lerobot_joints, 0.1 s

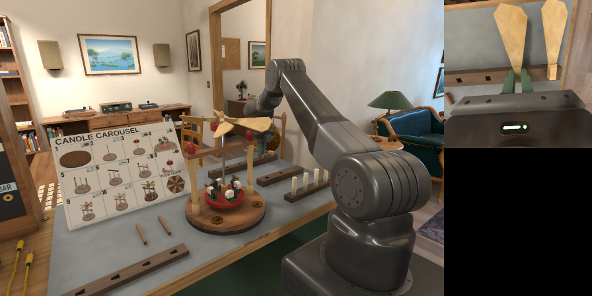R joints 20 70 37 3 67 -22, 735 -303 919, 10 1 -99, 1 -100 -1, 12. Torso joints 531. Base. Camera -129 443 1319, 82 -49 -31, -53 -85 -4
{"j1.pos": 19.9, "j2.pos": 70.4, "j3.pos": 37.3, "j4.pos": 2.6, "j5.pos": 67.0, "j6.pos": -21.6, "grip.pos": 11, "t1.pos": 531.5, "forward.pos": 0.0, "left.pos": 0.0, "turn_left.pos": 0.0}

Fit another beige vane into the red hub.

{"j1.pos": 19.9, "j2.pos": 70.1, "j3.pos": 37.3, "j4.pos": 2.6, "j5.pos": 67.3, "j6.pos": -21.6, "grip.pos": 0, "t1.pos": 531.5, "forward.pos": 0.1, "left.pos": 0.0, "turn_left.pos": 0.0}
